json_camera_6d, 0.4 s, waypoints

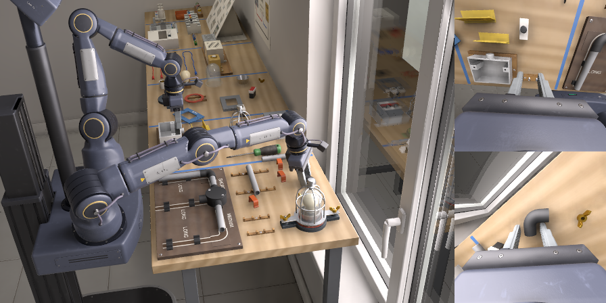R 262 87 1764, 26 77 58, -38 63 -68, 41. L -177 -104 1909, 5 85 52, 14 51 -85, 31. Base. Camera 1023, -6 -85 -52
{"right": {"position": [0.262, 0.087, 1.764], "rotation": [0.888, 0.040, -0.458, -0.378, 0.632, -0.677], "gripper": 0.041}, "left": {"position": [-0.177, -0.104, 1.909], "rotation": [0.989, -0.116, 0.090, 0.137, 0.506, -0.851], "gripper": 0.031}, "base": [0.000, 0.000, 0.000]}

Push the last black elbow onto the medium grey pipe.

{"right": {"position": [0.262, 0.087, 1.765], "rotation": [0.888, 0.039, -0.458, -0.378, 0.629, -0.679], "gripper": 0.001}, "left": {"position": [-0.177, -0.104, 1.909], "rotation": [0.989, -0.116, 0.090, 0.137, 0.506, -0.851], "gripper": 0.031}, "base": [0.000, 0.000, 0.000]}
